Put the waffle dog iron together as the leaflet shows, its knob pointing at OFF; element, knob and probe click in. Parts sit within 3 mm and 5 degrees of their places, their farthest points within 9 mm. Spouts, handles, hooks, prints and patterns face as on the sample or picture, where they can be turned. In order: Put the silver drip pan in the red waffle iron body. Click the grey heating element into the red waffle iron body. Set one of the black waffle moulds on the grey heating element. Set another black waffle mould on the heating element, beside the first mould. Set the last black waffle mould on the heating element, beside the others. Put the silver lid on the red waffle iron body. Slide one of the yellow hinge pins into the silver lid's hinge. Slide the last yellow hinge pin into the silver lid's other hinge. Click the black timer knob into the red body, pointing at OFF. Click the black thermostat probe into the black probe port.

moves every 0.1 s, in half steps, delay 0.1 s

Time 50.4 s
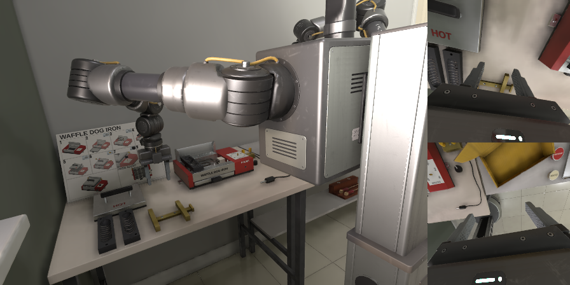C515 R594539525500600500587500549110e652458506 L437593453500600500590500543060e423499402

L448516406e476508403
L450516406e482512405
L448516406
L451516411
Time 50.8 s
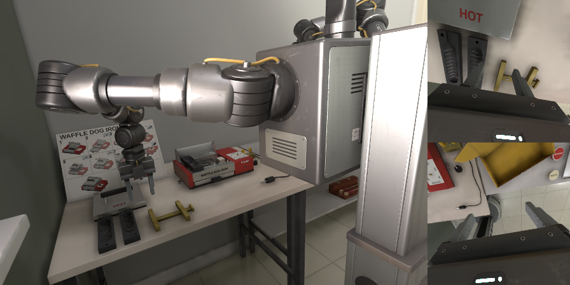C515 R594539525500600500587500549110e652458506 L426597433500600500590500543060e418501381

L457518419
L471520448
L486520475
L496518493
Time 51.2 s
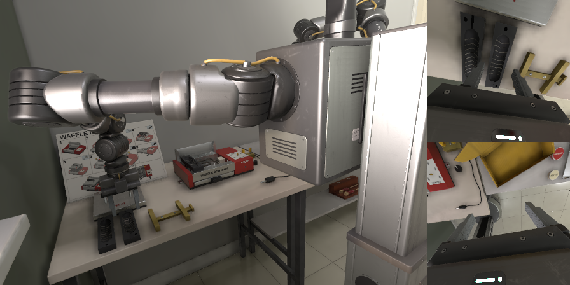C515 R594539525500600500587500549110e652458506 L418601419500600500590500543060e416505365

L500512500500500500500
hold
hold
hold
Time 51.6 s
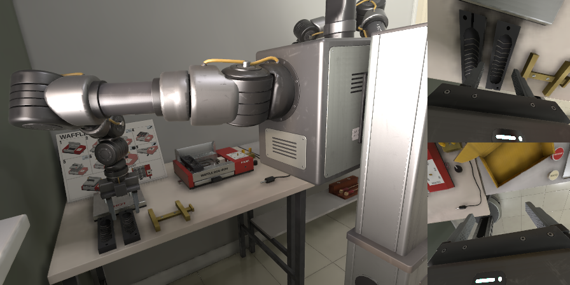C515 R594539525500600500587500549110e652458506 L418603418500600500590500543060e416506364

hold
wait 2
L500504500
L500512500
L500522500
